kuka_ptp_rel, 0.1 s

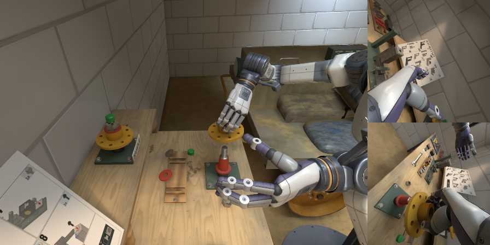R joints 56 48 -43 121 71 -73 -32, 526 -138 209, 48 -7 -88, 13 99 0, 46, tips 17 17 124, 22 78 126, 4 79 126, -12 70 121, -28 87 110. L joints 24 24 -15 137 -12 -71 134, 568 207 370, 86 -49 15, -51 -85 15, 96, tips 15 12 123, 21 -106 124, 4 -106 125, -13 -107 122, -28 -104 102. Torso joints 664. Base. Camera 647 511 658, 4 -83 -56, -100 -2 -4

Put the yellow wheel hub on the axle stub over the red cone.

R: PTP_REL {A1 0.95, A2 -2.39, A3 -1.15, A4 -0.53, A5 -1.67, A6 -0.76, A7 1.54}
R: GRIP(31.6)
L: PTP_REL {A1 0.04, A2 -0.03, A3 -0.05, A4 0.00, A5 -0.04, A6 -0.04, A7 -0.02}
